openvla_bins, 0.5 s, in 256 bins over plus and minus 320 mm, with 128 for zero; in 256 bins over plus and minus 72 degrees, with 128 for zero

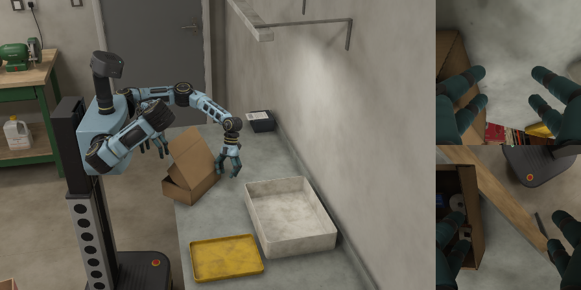R -282 28 1948, 9 86 50, -84 -20 50, 93, tips 18 -55 131, 19 54 131, -19 54 131, -19 -55 131. L 42 125 1952, -11 98 19, 83 19 -52, 48, tips 19 32 131, 19 -32 131, -19 -32 131, -19 32 131. Base. Camera 1222, -2 -85 -53

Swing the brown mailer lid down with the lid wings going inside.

129 160 145 128 128 128 213 128 128 128 128 128 128 128 128 128 128 128 128 128 128 128 128 128 128 110 128 128 128 128 128 128 128 128 128 128 128 128 128 128 128
